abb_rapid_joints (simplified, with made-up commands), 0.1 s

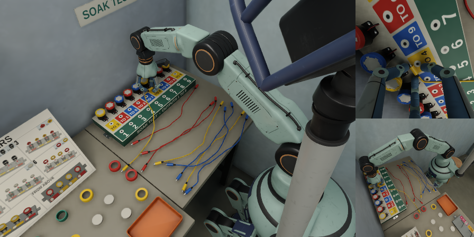R joints 4 45 54 1 69 -124, 632 -45 54, 1 0 -100, -50 87 -1, 29, tips 0 -23 147, 20 11 146, -20 12 147. Torso joints 169. Base. Camera -1 489 781, 43 -49 -76, -77 -64 -3
MoveAbsJ [3.9,45.2,54.3,0.5,69.0,-124.1], v10, fine, tool0;
g_MoveTo 29.5;
Set_thumb [0.0,-22.7,146.9];
Set_index [19.7,11.2,146.5];
Set_middle [-19.5,11.9,146.8];
Set_torso [168.6];
Set_base [0.0,0.0,0.0];

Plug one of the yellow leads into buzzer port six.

MoveAbsJ [3.9,45.2,54.3,0.5,68.9,-124.0], v10, fine, tool0;
g_MoveTo 29.8;
Set_index [19.9,11.0,147.1];
Set_middle [-19.5,11.8,146.8];
Set_base [0.1,0.0,0.0];
